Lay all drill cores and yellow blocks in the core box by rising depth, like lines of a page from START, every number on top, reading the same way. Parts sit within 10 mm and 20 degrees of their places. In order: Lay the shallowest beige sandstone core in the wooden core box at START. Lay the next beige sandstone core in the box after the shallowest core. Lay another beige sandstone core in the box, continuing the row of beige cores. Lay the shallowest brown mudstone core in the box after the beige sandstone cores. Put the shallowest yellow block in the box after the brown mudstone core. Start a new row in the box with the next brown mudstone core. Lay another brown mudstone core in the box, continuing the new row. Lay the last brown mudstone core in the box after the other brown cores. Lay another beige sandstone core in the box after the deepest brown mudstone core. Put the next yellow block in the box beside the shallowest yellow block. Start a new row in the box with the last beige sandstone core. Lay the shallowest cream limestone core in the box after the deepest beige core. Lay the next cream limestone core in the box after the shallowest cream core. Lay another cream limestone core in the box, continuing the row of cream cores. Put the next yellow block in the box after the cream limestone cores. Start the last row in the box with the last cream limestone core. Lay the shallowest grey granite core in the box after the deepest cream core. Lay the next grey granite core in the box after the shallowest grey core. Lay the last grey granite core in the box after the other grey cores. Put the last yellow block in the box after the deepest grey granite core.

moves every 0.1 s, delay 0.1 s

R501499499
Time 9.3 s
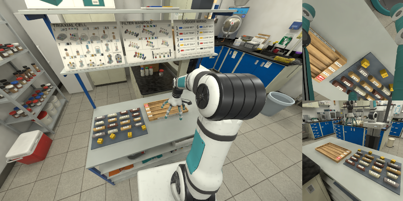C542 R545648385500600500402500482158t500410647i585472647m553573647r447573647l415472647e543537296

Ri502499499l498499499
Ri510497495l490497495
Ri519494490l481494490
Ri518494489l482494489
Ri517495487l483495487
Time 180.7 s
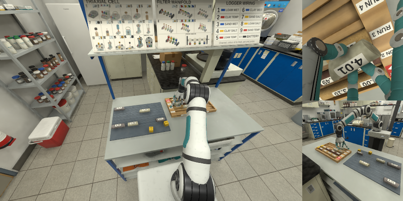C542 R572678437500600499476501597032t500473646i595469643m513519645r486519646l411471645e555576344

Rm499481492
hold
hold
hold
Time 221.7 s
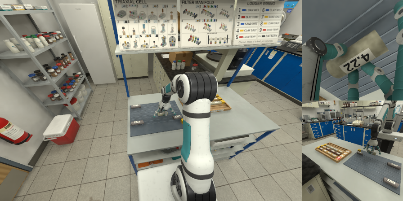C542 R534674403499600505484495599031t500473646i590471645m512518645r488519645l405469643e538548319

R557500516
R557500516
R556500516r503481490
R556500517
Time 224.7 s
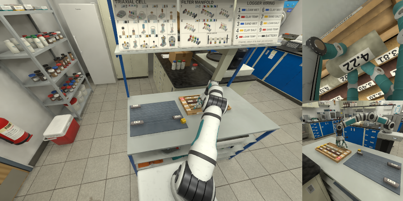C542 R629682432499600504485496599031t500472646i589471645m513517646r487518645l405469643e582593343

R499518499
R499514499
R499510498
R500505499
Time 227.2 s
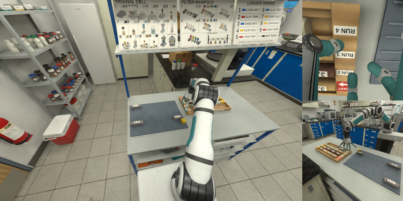C542 R590678434500600501422499563052t500466647i610464632m520527646r480528646l390464632e565577343

R439500502500467500500
R439500502500467500500
R439500501500468500500
R440499501500468500500
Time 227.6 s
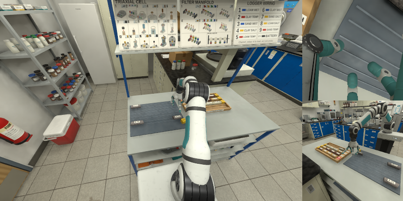C542 R563678435500600501401500517052t500466647i612464630m520527646r480528646l388464630e552572343

R440500501500467500500
R440500502500467500500
R440500501499468501500
R440500501499468501500
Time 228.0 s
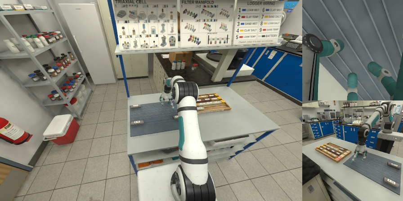C542 R536678437501600501406501467052t500466647i612464630m520527646r480528646l388464630e541572343

R440500501500467500500
R440500502501467500500
R441500502500468501500
R441500501500468501500
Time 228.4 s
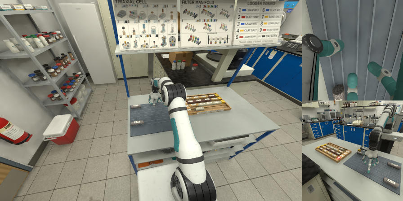C542 R509679438501600500434501425052t500466647i612464630m520527646r480528646l388464630e529576345

R441500501500467500500
R441500501500467500500
R442500502500468501500
R446502501500471501500
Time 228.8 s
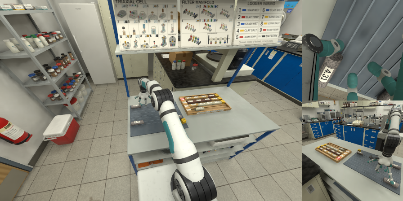C542 R482679439501600500479500402052t500466647i612464630m520527646r480528646l388464630e516585346

R454504501500475501500
R467505500500481501500
R480505500500488501500
R491502500
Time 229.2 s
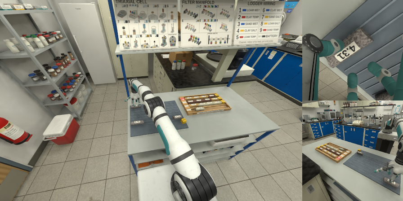C542 R464681440500600500513499401052t500466647i612464630m520527646r480528646l388464630e507600348

R498500499501499500500
hold
hold
hold
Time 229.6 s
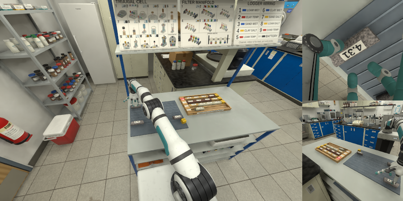C542 R462682440500600500516500401052t500466647i612464630m520527646r480528646l388464630e505603348

hold
R503499499
R504499499
hold
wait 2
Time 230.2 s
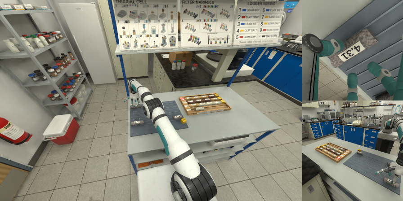C542 R463682440500600500516500401052t500466647i612464630m520527646r480528646l388464630e506602348

R501505498
R501511497
R501516497
R501518498t500502499i501500499m499499500r501499500l499500499
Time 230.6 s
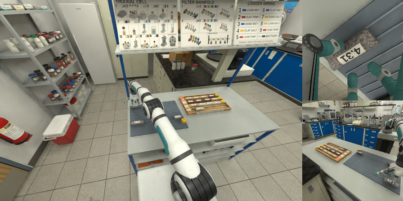C542 R463686440500600500516500401052t500466647i612464630m520527646r480528646l388464630e506603348

R501516499t500503499
R501512499t500507498i499500501m497496499r503496499l501500501
Rt500501500i502499498m500499500r501500500l498499498
R501500499t500498501i503499497m500501501l497499497
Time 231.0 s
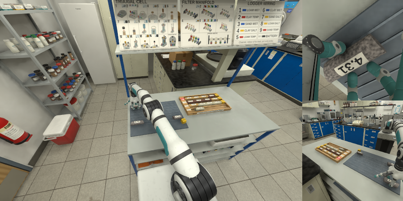C542 R463693439501600500516500401046t500470645i610464632m518525646r481525646l390464632e505607349

Ri502499498r499501501
Rt500502500m498498500r501498500l499500499
R502499498t500505500m497495500r502496500l499500499
Ri501500499r503496500
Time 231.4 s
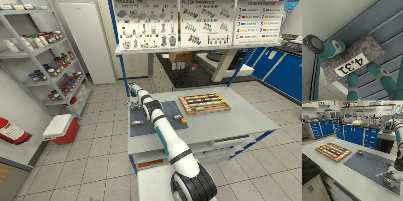C542 R463693440500600500516500401046t500469646i612463630m518525647r482525646l389464631e505607349

Rt500504500m497496500r503496500
Rt500499500m497496500r503496500
Rm497495500r503496500
Rt500502499m499499499r500499500
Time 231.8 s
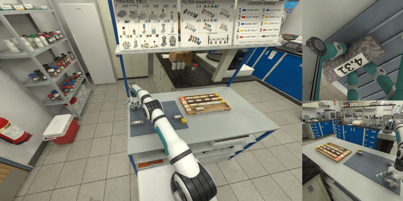C542 R463693439500600500516500401038t500471647i611464631m515521647r485521647l389464631e505606349

Rt500513495i500500499m495493496r504494496l499500499
Rt500522490i498501502m491487491r509488492l502501502
Rt500526486i495502504m488482488r512483489l505501504
Ri494502505m490482489r510483490l506502505
Ri494502504r508483491l506502505
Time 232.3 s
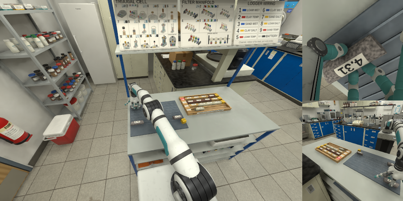C542 R463693439500600500516500401033t500474646i607465634m512520646r488520645l392465634e505606349

Ri494502505m492482490l506502505
Ri495501504r507483491l504501503
Ri494502504m493482490
Ri499500501
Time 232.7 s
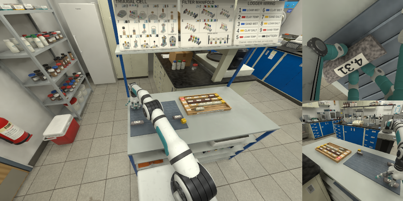C542 R463693439500600500516500401032t500474646i601467639m512520645r488520645l399467639e505606349

hold
R501498498
Rm494481490r506482491l501500501
hold
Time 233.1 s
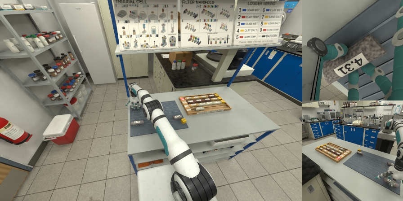C542 R463693439500600500516500401032t500474646i598468642m512519645r488520645l400467640e505606349

hold
R501490499
R501479499m494481490r505482491
R502464499
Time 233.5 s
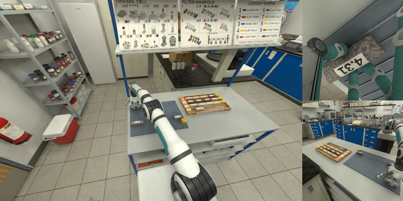C543 R463690439500600500516500401032t500474646i598468641m512519645r488519645l401467640e505606349

R508456498500503500500
R526462497500515500500m495480490r504481490
R546477495499528500500
R557489495499534501500
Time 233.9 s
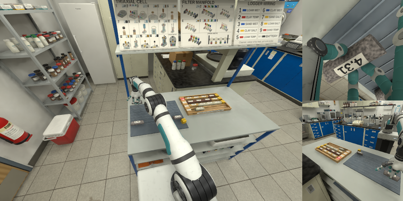C542 R470675439501600500500500400032t500474646i598468641m512519645r487519645l401467640e508594347

R560497495500536500500
R560500494500537500500m496480491r504482491
R560499494500537500500
R560499495500537499500
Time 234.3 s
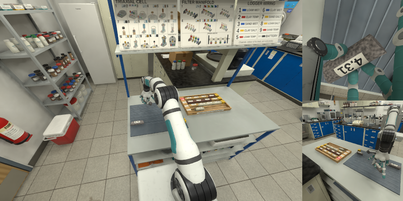C542 R496674437499600500446500416032t500473646i598468641m512519646r487519645l401467640e520578344

R560500495500537499500
R560500495500537500500m497480490r503481491
R560499495500537500500
R560499494500536500500
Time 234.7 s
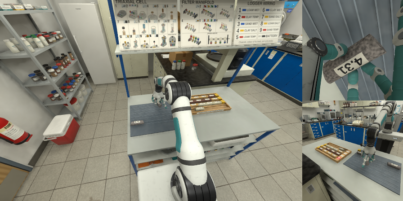C542 R522675435500600500409500458032t500473646i598468641m512519646r487519645l401467640e532571342

R560499495500536499500
R560500495499537499500
R560500495500537500500m498480490r502481491
R560500494500537500500
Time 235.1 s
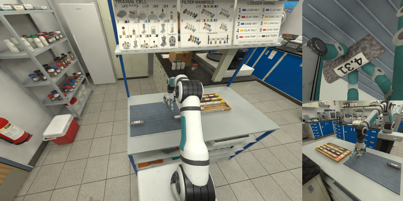C542 R548676433500600500401500514032t500473646i598468641m512519646r487519645l401467640e543568341

R560500494500537500500
R559500495500536499500
R559500495500536499500m499480491r501482492
R559500495500537500500
